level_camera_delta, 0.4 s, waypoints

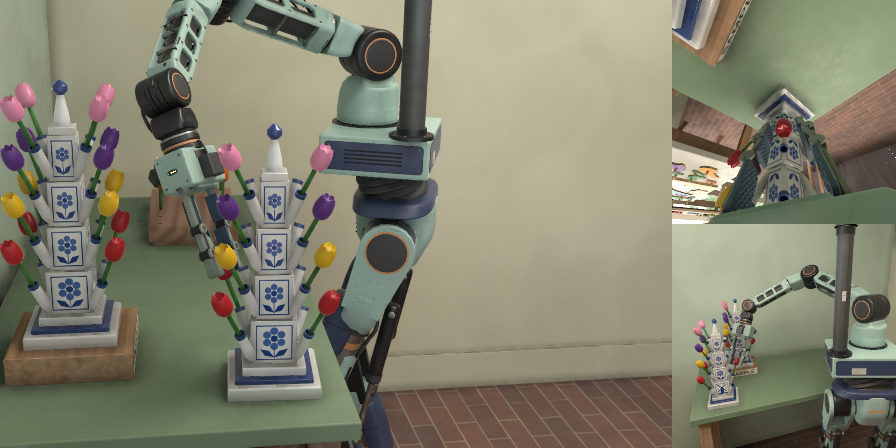R -167 473 1338, 36 89 -29, 42 13 90, 42. Base. Camera 643, 1 29 96, 100 -3 0

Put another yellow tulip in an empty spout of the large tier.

R493483507500500500501 B500500500
